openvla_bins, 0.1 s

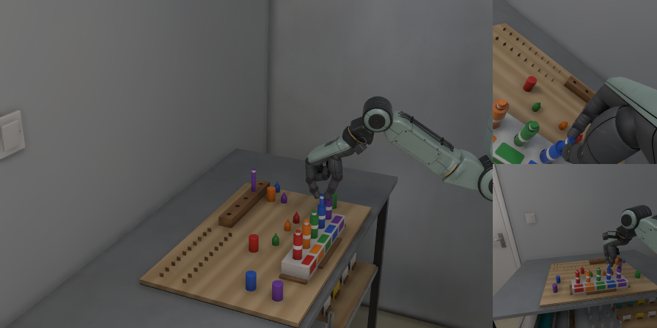R 199 76 1724, 0 92 39, -91 -16 38, 0, tips 19 43 148, 22 69 150, 8 54 76, -14 52 67. Base. Camera 899, 0 -92 -39

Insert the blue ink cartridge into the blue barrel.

128 132 130 128 128 128 0 129 128 129 128 128 128 128 128 128 128 128 128 128 128 128
